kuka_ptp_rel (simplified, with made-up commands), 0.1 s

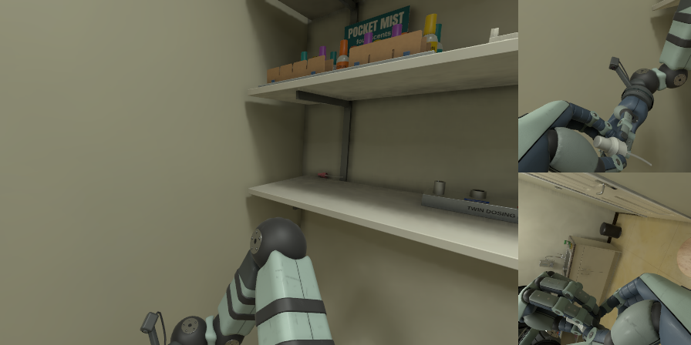R joints 157 44 -31 124 -71 -57 52, 311 -194 510, -47 82 32, 53 55 -64, 7, tips 12 25 104, 13 51 105, 6 38 52, -8 36 46. L joints 148 10 67 126 10 12 10, 306 -182 518, -20 -57 -79, -76 60 -24, 14, tips 12 -25 104, 20 -52 105, 6 -51 105, -8 -34 51. Torso joints 836. Base. Head -70 10. Camera 85 -90 891, 34 -93 -18, -94 -34 0

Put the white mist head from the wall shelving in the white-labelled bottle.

R: GRIP(0.0)
R: SET_thumb({thumb_x -0.8, thumb_y -7.9, thumb_z 2.4})
R: SET_index({index_x -1.1, index_y 6.8, index_z 3.0})
L: GRIP(0.0)
